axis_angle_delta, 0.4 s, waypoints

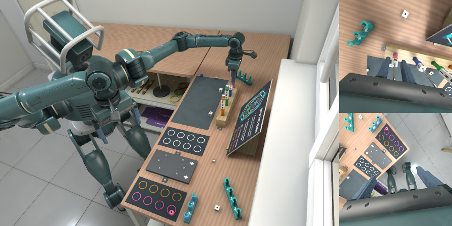R 416 -17 1100, 0 0 -100, 0 -100 0, 110. L 277 658 871, 0 0 -100, 50 -87 0, 30. Base. Camera 955 -133 1638, -63 35 -69, 59 80 -13

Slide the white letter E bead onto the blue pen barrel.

right position: 0.0 0.0 0.0
left position: -1.3 -0.8 0.5; rotation: 0.73 0.12 -0.67 0.1; gripper: 3.0
base: 0.0 0.0 0.0
